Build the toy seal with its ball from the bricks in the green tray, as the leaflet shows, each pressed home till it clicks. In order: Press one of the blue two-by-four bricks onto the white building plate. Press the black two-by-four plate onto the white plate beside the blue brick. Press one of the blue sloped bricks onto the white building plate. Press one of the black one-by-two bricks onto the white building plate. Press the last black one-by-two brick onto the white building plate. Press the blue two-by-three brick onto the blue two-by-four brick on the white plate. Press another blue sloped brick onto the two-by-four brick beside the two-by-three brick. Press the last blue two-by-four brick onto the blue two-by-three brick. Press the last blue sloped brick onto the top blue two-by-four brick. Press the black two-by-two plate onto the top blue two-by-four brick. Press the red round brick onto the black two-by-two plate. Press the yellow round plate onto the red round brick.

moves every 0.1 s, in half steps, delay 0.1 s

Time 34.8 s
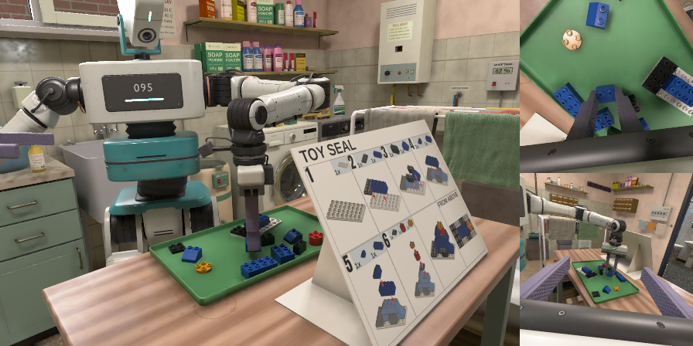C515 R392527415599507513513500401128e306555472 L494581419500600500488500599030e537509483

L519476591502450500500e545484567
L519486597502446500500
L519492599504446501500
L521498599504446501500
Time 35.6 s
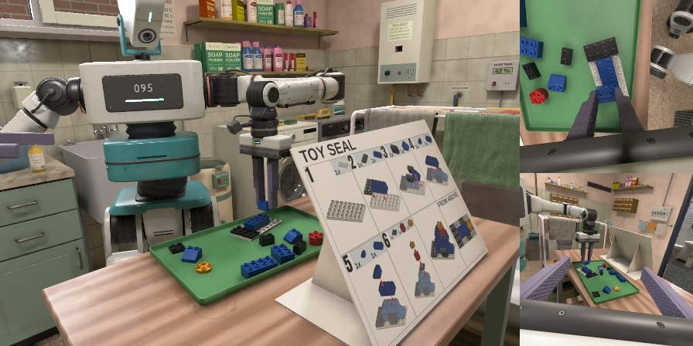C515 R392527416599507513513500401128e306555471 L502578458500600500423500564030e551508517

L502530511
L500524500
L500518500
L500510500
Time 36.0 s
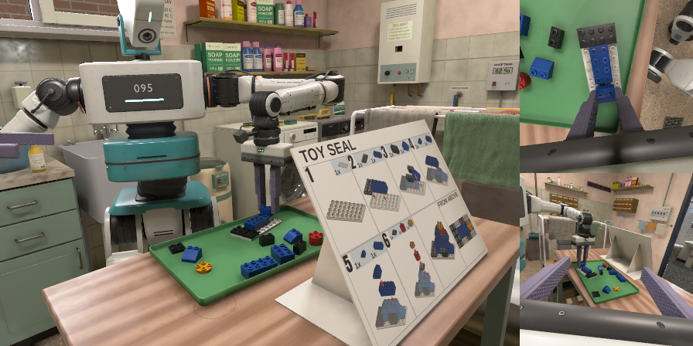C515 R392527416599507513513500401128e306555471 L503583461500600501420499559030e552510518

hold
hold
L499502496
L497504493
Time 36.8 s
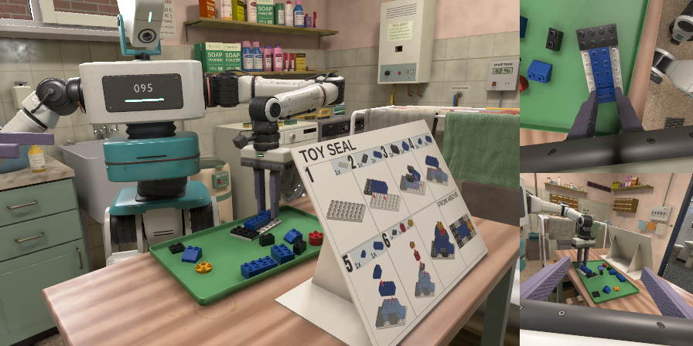C515 R392527416599507513513500401128e306555471 L502586460500600501420499560030e551510517

L500510502
L499514504
L501520506
L501522506504502501500
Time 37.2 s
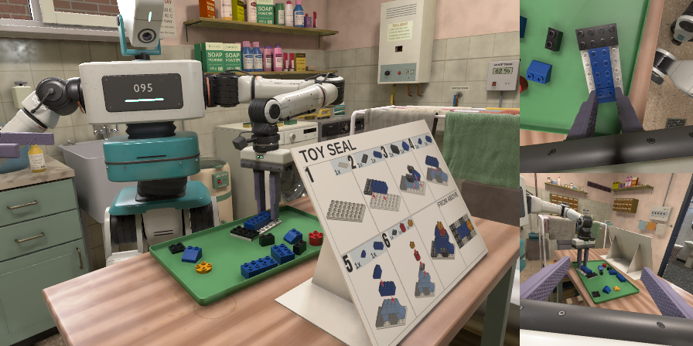C515 R392527416599507513513500401128e306555472 L502587460500600500420500560030e551511517

L501520508
hold
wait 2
L499510504502500500500
L500502500500500500511
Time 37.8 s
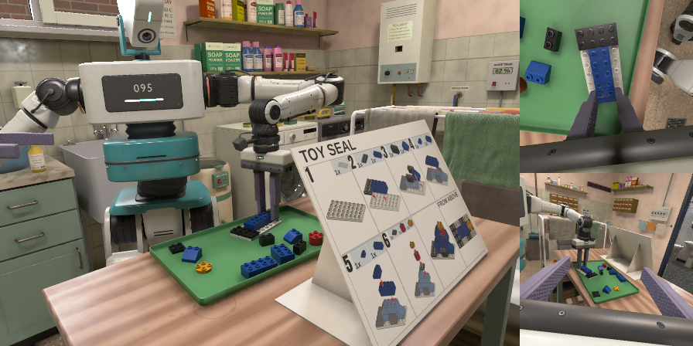C515 R392527416599507513513500401128e306555472 L502587460500600500420500560030e551511517

L500500500
hold
hold
hold
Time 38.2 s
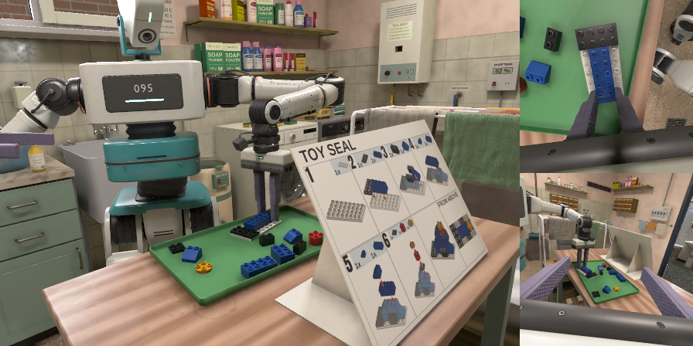C515 R392527416599507513513500401128e306555471 L502587461500600500420500560038e551511517

hold
L500496500
L500480500
L501462496500504500500e500484498
L508454479500522500500e500480490
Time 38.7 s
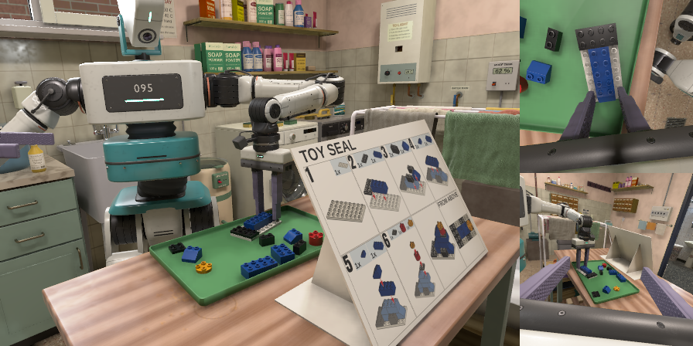C515 R392527416599507513513500401128e306555471 L502585461500600500420500560041e551510517

L518458458500540500500
L524472445500554500500
L525486441500562500500
L525494439500566500500
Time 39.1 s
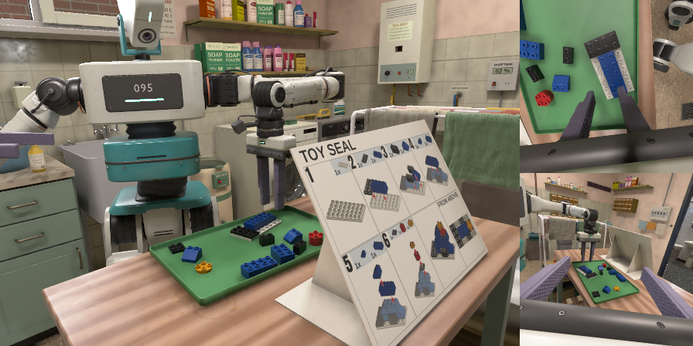C515 R392527416599507513513500401128e306555472 L506576453500600500439500580041e551507513

L525500437500566500500
L525504437500566500500
L527506440498566500500
L527508440498564500500e487496461
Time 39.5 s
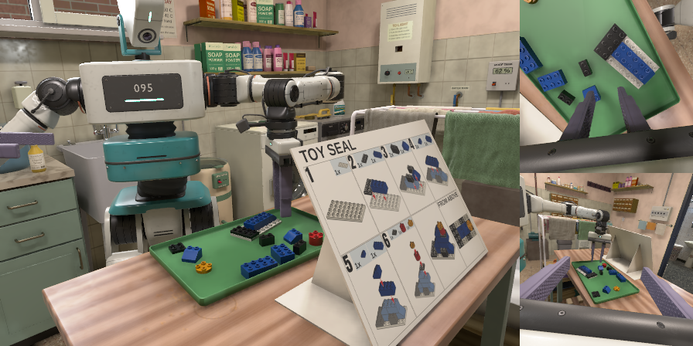C515 R392527416599507513513500401128e306555472 L511576439499600501485499599041e548507504

L525512439498564498500
L525514439498564500500
L524518445498560500500
L518520456498548500500
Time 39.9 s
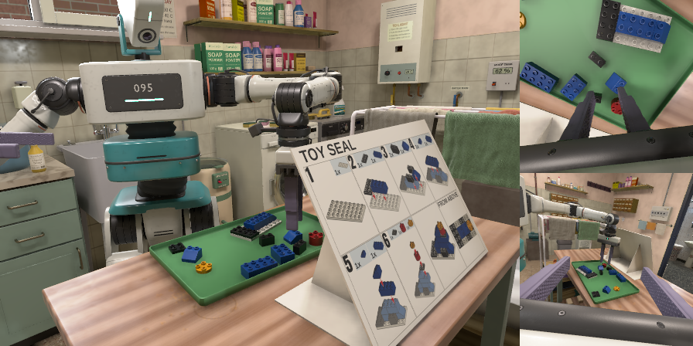C515 R392527416599507513513500401128e306555472 L517578426500600501534499594041e544508495

L511522470498532498500
L507514485498516498500
hold
hold
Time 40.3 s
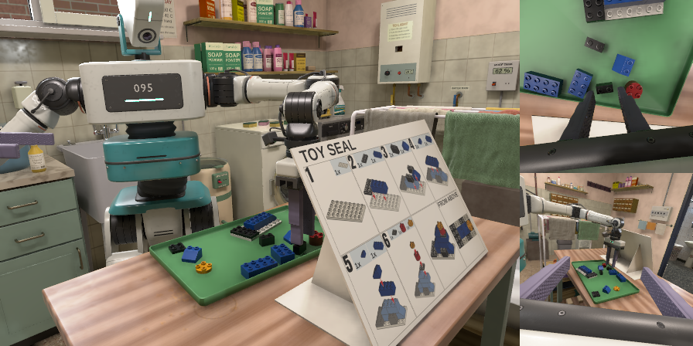C515 R392527416599507513513500401128e306555472 L520582418500600500557500582041e542509490

L500500500500500500500
hold
hold
L500506500
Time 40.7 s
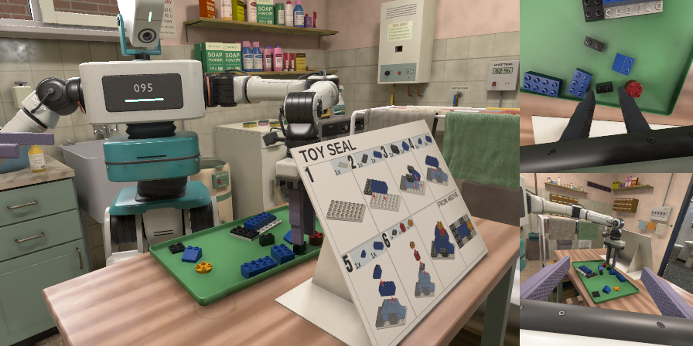C515 R392527416599507513513500401128e306555472 L520582418500600500557500582041e542509490

L498512500
L498520500
L500524500
L500520500
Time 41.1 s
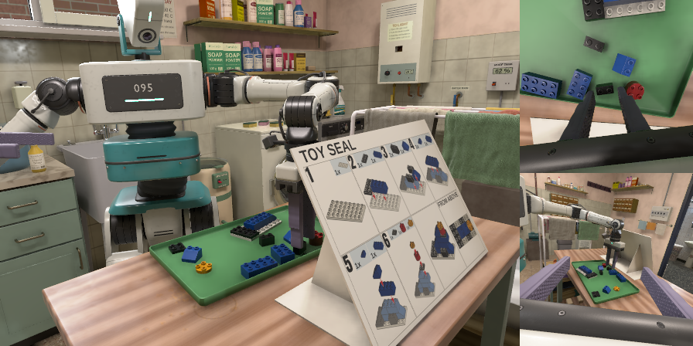C515 R392527416599507513513500401128e306555472 L520586418500600500557500582041e541511490

L500514500
L500508500
L500504500
hold
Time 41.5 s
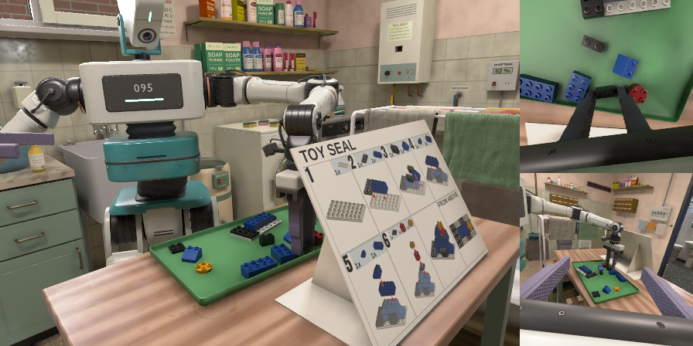C515 R392527416599507513513500401128e306555472 L520588418500600500557500582041e541512490

hold
L500500500500500502460
hold
L502500500500500500500
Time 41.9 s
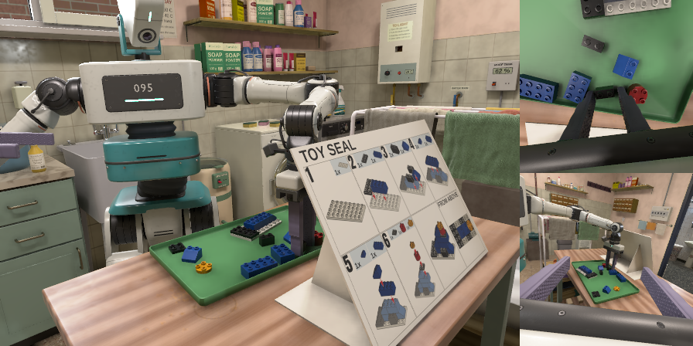C515 R392527416599507513513500401128e306555472 L520588418499600500557500582041e541512490

hold
hold
hold
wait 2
L500480500
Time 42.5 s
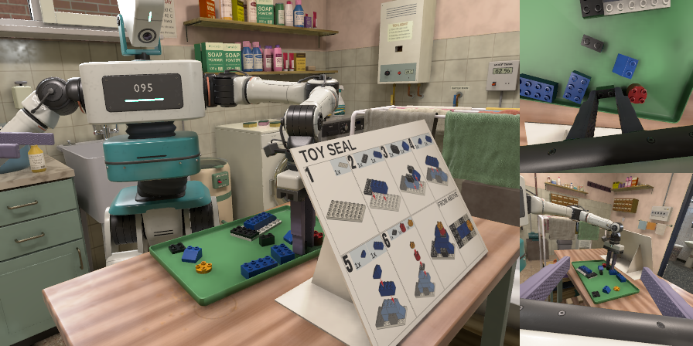C515 R392527416599507513513500401128e306555472 L520588418500600500557500582030e541512490

L497460504
L488448522
L478448543500502500500
L468460565
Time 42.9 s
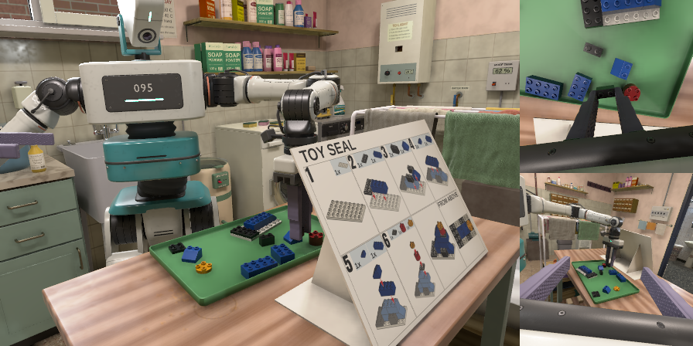C515 R392527416599507513513500401128e306555472 L517578423500600499558500582030e544508494

L459478580502502500500
L456494588e522492549
L456504586502502500500e520496548
L463516573e513502539
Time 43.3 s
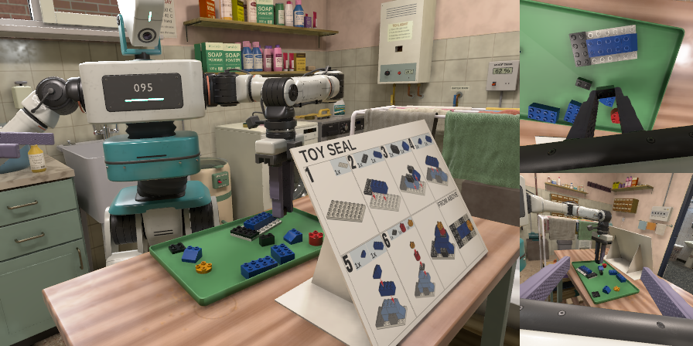C515 R392527416599507513513500401128e306555472 L508576442501600499559500581030e549507505

L472526554502502502500
L485532530
L494530509
L500526500
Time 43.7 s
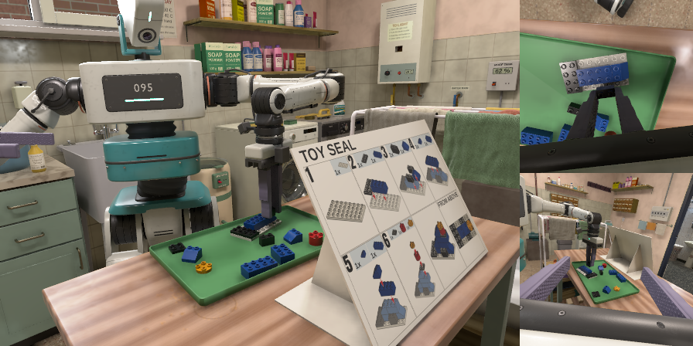C515 R392527416599507513513500401128e306555472 L504582449500600500560500580030e550509509

L500520500
hold
L500502500
hold
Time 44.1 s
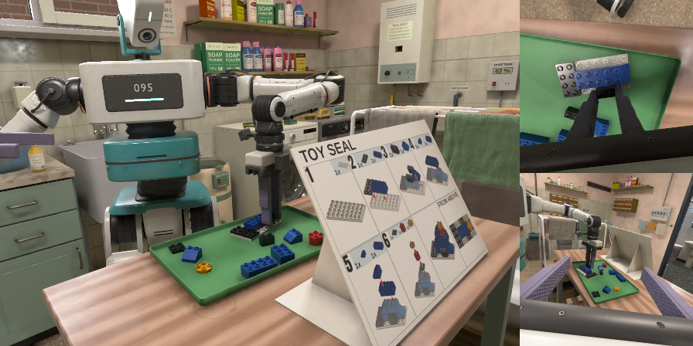C515 R392527416599507513513500401128e306555472 L504584449500600500560500580030e550509509

hold
L498502500
L496504501502500500500
L498506502
L500506500
L500508500
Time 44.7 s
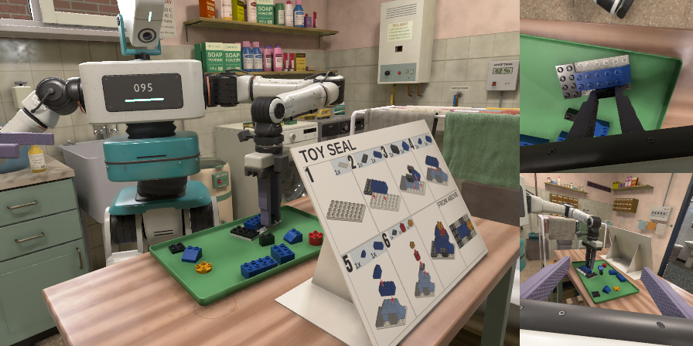C515 R392527416599507513513500401128e306555472 L504585449500600501560500580030e549510508

L500510500
L500512502
L499518504
L501522506502500500500
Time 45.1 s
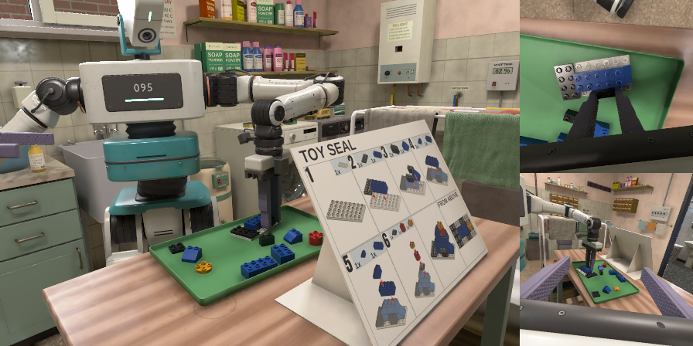C515 R392527416599507513513500401128e306555472 L504587449500600500560500580030e549510508

L501524508
L501526508
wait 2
L499514504
L500502500502502500511
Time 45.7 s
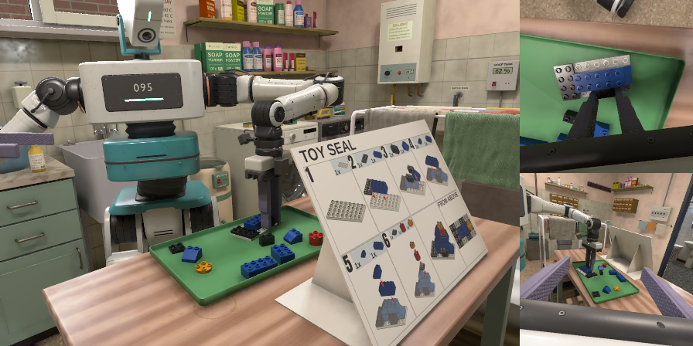C515 R392527416599507513513499401128e306555472 L504587449500600500560500580030e549510508

L500500500
L500500500500500500500
hold
hold
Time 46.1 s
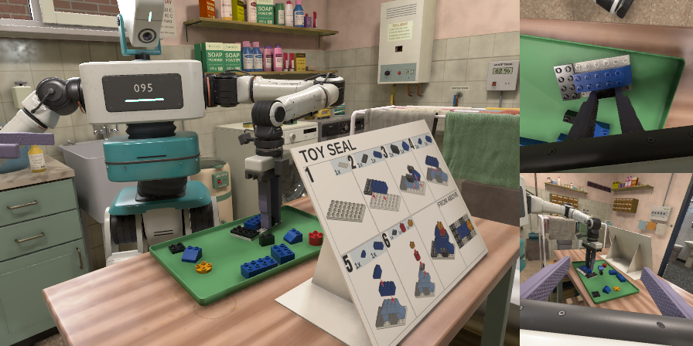C515 R392527416599507513513500401128e306555472 L504587449499600500560500580030e549511508

hold
L500496500
L500480500
L499462496500502500500
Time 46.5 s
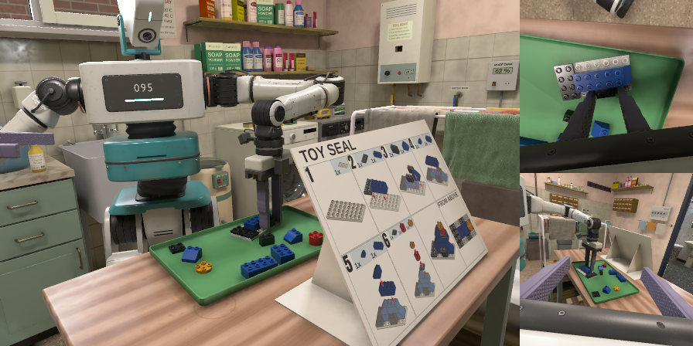C515 R392527416599507513513500401128e306555472 L504585449499600500560500580041e550510509

L496452477500518500500
L490454452500536500500
L487482435500548500500
L486510429498554500500e475496437
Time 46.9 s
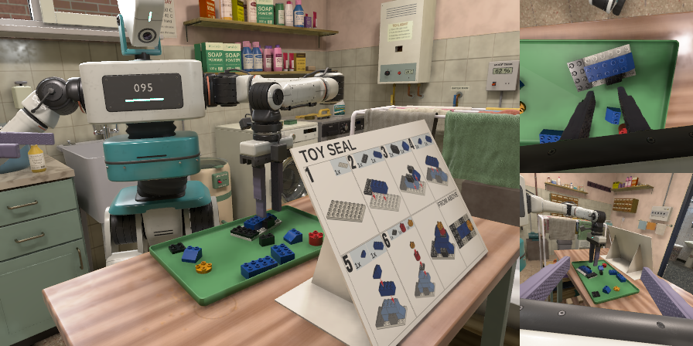C515 R392527416599507513513500401128e306555472 L502577440499600501577500563041e547508500

L488528441498544498500
L492528462498530498500
L497520481498516500500
hold
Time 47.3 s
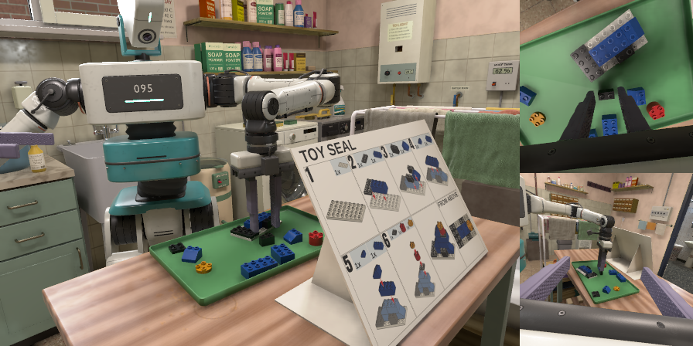C515 R392527416599507513513500401128e305555471 L500582431500600500591500542041e543509492

hold
hold
hold
L500510500
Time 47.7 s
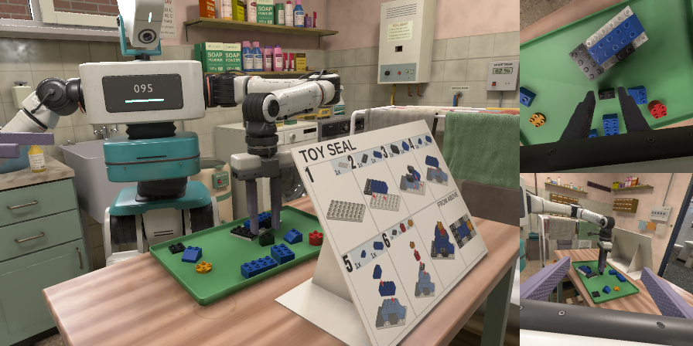C515 R392527416599507513513500401128e306555471 L500582431500600500591500542041e543509492

L498522500
L498524500
L500516500
L500508502
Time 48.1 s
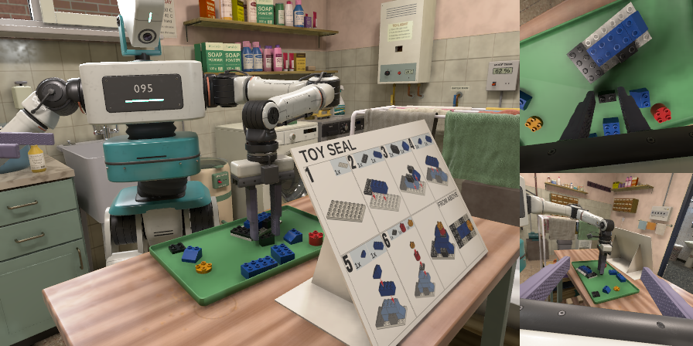C515 R392527416599507513513500401128e306555471 L500587431500600500591500542041e543511492

hold
hold
L500500498500500500460
hold
L500500500
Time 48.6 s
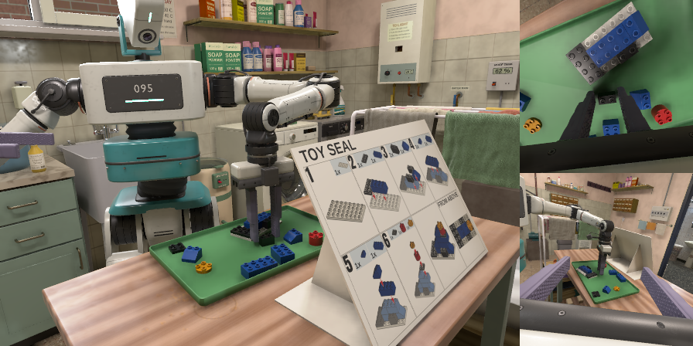C515 R392527416599507513513500401128e306555471 L500587431500600500591500542039e543511492

hold
hold
hold
L500486500
L499470504500498500500
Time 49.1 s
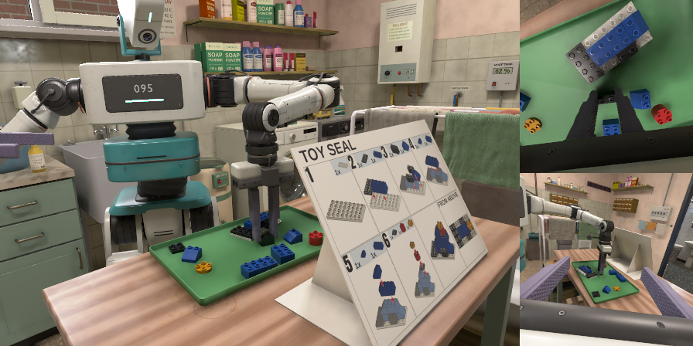C515 R392527416599507513513500401128e306555471 L500587431500600500591500542030e543510492

L495458519500490500500
L487452538502480500500
L481460560502470500500
L477474575500464500500
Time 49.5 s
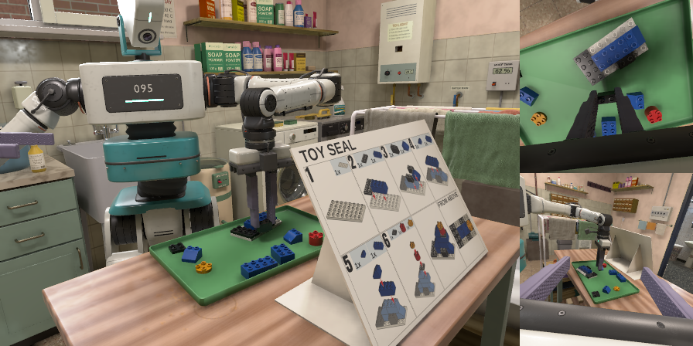C515 R392527416599507513513500401128e306555471 L498577437500600500585500552030e545507497

L476488581500460500500
L474498579502460500500
L478510565502468500500
L483520548502476500500
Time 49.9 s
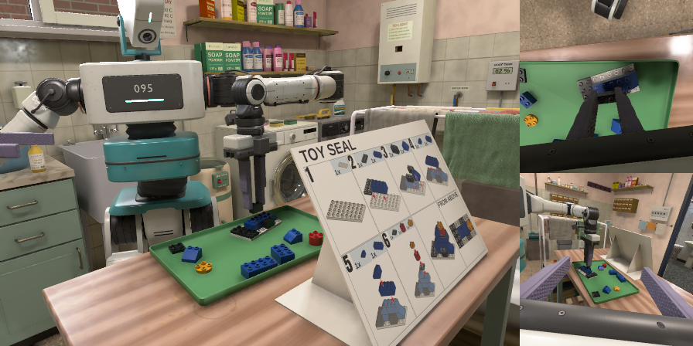C515 R392527416599507513513500401128e306555471 L493575454501600499567500574030e549507505

L491528527502486500500
L497530508e502506502
L500526500e498502498
L500518500
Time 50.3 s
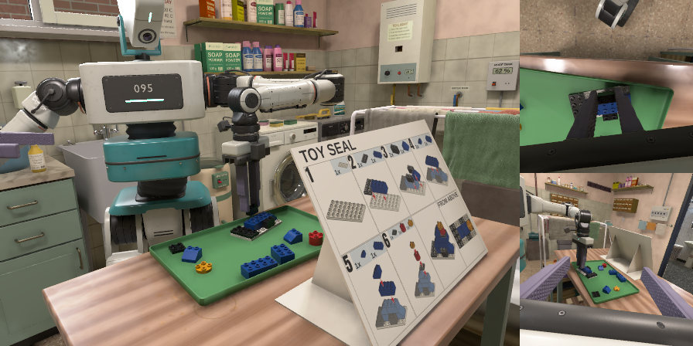C515 R392527416599507513513500401128e306555472 L491581459501600500560499580030e549509506

L500510500
hold
hold
hold
L502502498
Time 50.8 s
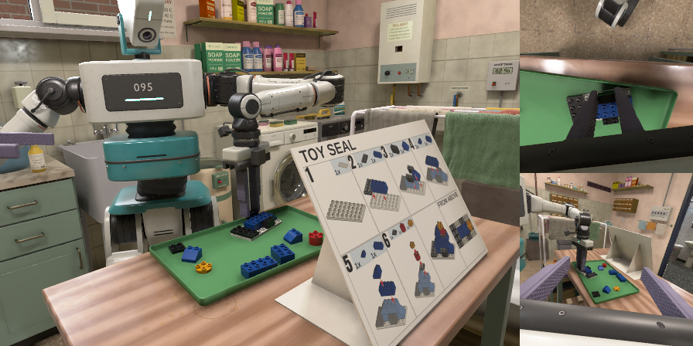C515 R392527416599507513513500401128e306555472 L491583459501600500560499580030e549509506

L505504497500500502500
L502504498
L500504500
L500508500
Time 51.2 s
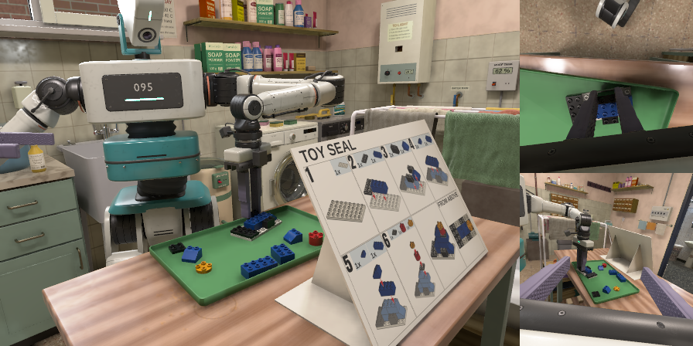C515 R392527416599507513513500401128e306555472 L492584459500600500560500580030e549509507

L500512500
L500512502
L501514504502500500500
L501516506
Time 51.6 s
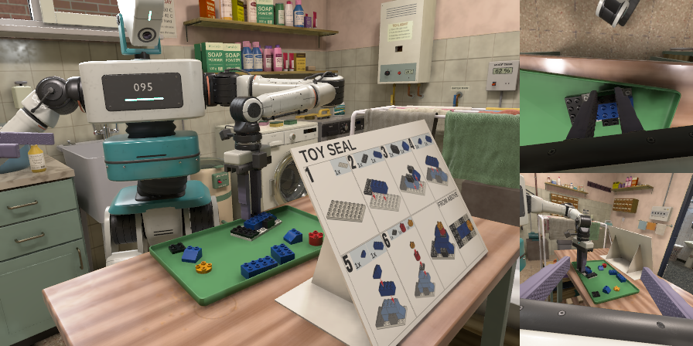C515 R392527416599507513513500401128e306555472 L492585459500600500560500580030e549510507

L501518506
L501518506504500501500
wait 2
L501510504502500500500
L500502500500500500511
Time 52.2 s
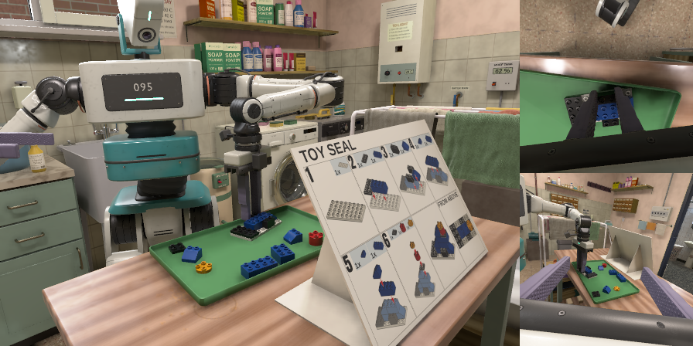C515 R392527416599507513513500401128e306555472 L492585459500600500560500580030e549510507

L500500500
hold
L500500500
hold
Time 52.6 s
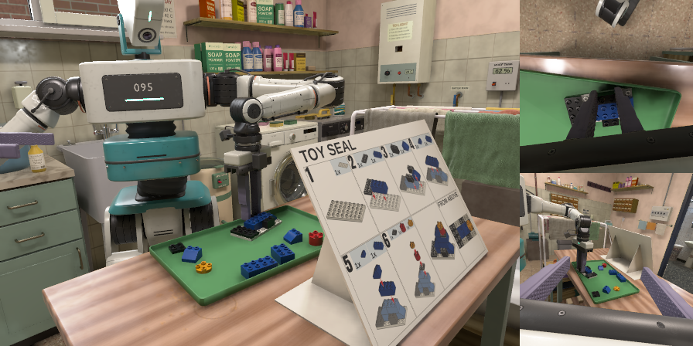C515 R392527416599507513513500401128e306555472 L492585459500600500560500580030e549510507

hold
L500498500
L500486500
L503470494500502500500
L511460470500510500500
